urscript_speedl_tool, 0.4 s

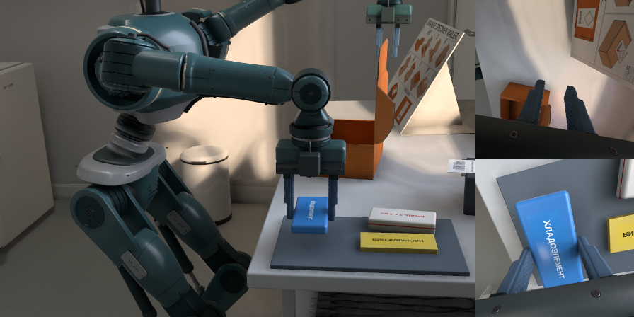R 102 408 973, -1 100 0, 98 1 -18, 58. L 375 247 1625, -6 99 -10, 95 2 -31, 28. Base. Camera 1296, -2 30 95, 100 5 0

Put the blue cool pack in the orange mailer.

speedl(in_tool([0.222, 0.018, -0.101, -0.01, 0.00, 0.14]), a=5) # right
rq_move(127) # right
speedl(in_tool([0.000, 0.000, 0.000, 0.00, 0.00, 0.00]), a=5) # left
rq_move(190) # left
set_base([0.000, 0.000, 0.000])
